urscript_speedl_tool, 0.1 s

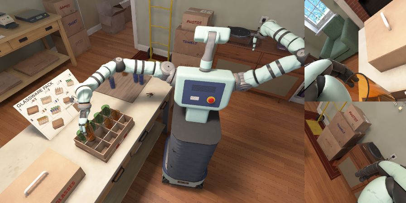R 710 614 1153, 0 100 0, 16 0 99, 81, tips 13 -10 103, 18 89 104, 3 90 105. L -365 761 552, 1 100 0, -4 0 100, 48, tips 13 -9 105, 18 -71 105, 4 -70 105. Base. Camera 1768, -1 71 70, 100 1 0

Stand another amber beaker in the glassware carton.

speedl(in_tool([0.000, 0.000, 0.000, 0.00, 0.00, 0.00]), a=5) # right
rq_move(0) # right
set_thumb([0.000, 0.000, 0.000]) # right
set_index([0.000, 0.000, 0.000]) # right
set_middle([0.000, 0.000, 0.000]) # right
speedl(in_tool([0.000, 0.008, 0.169, 0.00, 0.00, 0.00]), a=5) # left
rq_move(149) # left
set_thumb([0.000, 0.000, 0.000]) # left
set_index([0.000, 0.000, 0.000]) # left
set_middle([0.000, 0.000, 0.000]) # left
set_base([0.000, 0.000, 0.00])
